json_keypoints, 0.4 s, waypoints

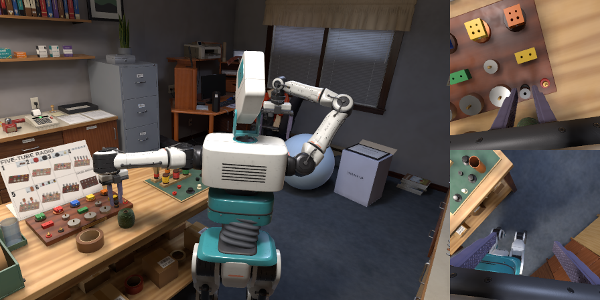R 341 -150 406, 0 0 -100, 0 -100 0, 128. L 179 613 58, 0 0 -100, 70 -71 0, 33. Base. Camera -1086 44 884, 93 3 -37, 5 -100 5
{"right": {"points": [341.2, -149.9, 526.2, 341.2, -75.9, 406.2, 341.3, -223.9, 406.2]}, "left": {"points": [179.0, 613.0, 178.2, 197.1, 594.0, 58.2, 160.3, 631.5, 58.2]}, "base": [0.0, 0.0, 0.000]}

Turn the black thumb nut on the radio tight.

{"left": {"points": [178.7, 613.1, 178.0, 204.8, 614.7, 58.0, 152.4, 610.7, 58.1]}}
